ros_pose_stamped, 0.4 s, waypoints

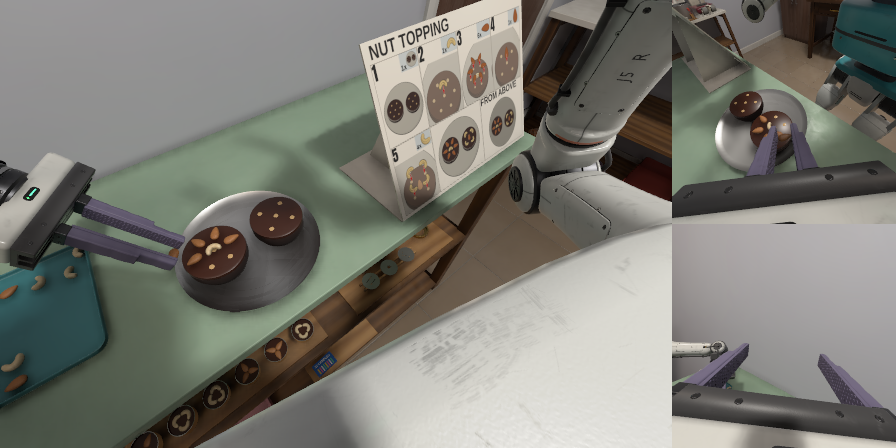R 447 -153 429, 79 61 -7, 61 -79 4, 128. L 438 82 89, -32 -67 -67, -90 43 0, 24. Camera 137 -32 444, 54 -26 -80, -44 -90 0
right_pose: {position: {x: 0.4466, y: -0.1527, z: 0.4288}, orientation: {x: -0.688, y: -0.248, z: -0.650, w: 0.207}}
right_gripper: {position: 0.1280}
left_pose: {position: {x: 0.4382, y: 0.0824, z: 0.0887}, orientation: {x: 0.485, y: -0.773, z: 0.218, w: 0.345}}
left_gripper: {position: 0.0244}

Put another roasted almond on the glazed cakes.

right_pose: {position: {x: 0.4467, y: -0.1521, z: 0.4288}, orientation: {x: -0.688, y: -0.248, z: -0.650, w: 0.207}}
left_pose: {position: {x: 0.4222, y: 0.0494, z: 0.0792}, orientation: {x: 0.485, y: -0.773, z: 0.218, w: 0.345}}
left_gripper: {position: 0.0225}
